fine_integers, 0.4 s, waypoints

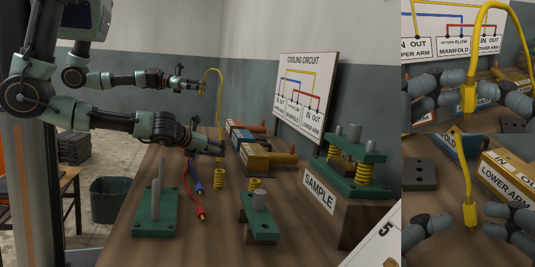R 466 -154 45, 76 46 -46, 62 -73 29, 30, tips 0 -24 130, 12 23 130, -12 23 131. L 486 139 220, 83 -55 -7, -55 -84 0, 11, tips 0 16 129, 12 -10 130, -12 -13 130. Base. Camera 221 -971 339, 22 94 -26, 97 -21 7
46580,-15400,4500,-23479,-11082,-15667,3013,0,-2439,12954,1152,2300,13036,-1151,2269,13069,48596,13852,21979,19659,-5845,18310,1061,0,1620,12864,1152,-971,12996,-1152,-1329,13012,0,0,0

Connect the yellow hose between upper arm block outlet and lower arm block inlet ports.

49131,-14015,3039,-24052,-11627,-15444,3009,0,-2430,12956,1151,2287,13043,-1151,2258,13078,48620,13892,21976,19650,-5826,18306,0,0,796,12424,1152,-295,12633,-1152,-647,12734,6,9,1
